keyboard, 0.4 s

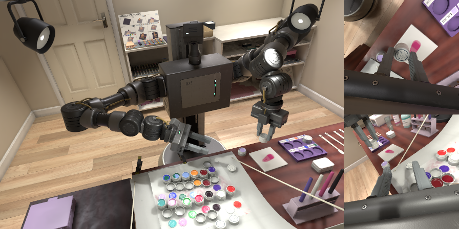R 80 531 556, 93 28 -25, -28 8 -96, 42. L 306 537 603, 0 100 0, 66 0 -75, 30. Base. Camera 623, -5 57 82, 100 8 0

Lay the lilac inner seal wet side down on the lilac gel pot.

R> a61 f12 s49 i13 e8 j25 x12 L> d86 f4 w13 q45 x29
